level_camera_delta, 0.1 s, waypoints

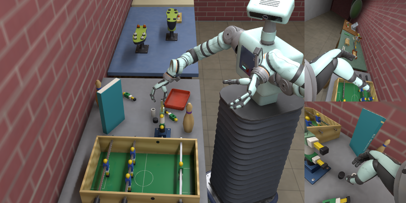R 6 1054 1405, 0 93 -38, -100 -1 -4, 38, tips 12 14 104, 20 64 105, 5 65 105. L 241 651 896, -96 27 2, -6 -29 96, 81, tips 13 10 103, 18 -89 104, 3 -89 105. Base. Camera 1185, -2 60 80, 100 3 0

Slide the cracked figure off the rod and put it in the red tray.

R518465463496505499499t500499500i500501500m500500499 L500500499501500500500 B500500500
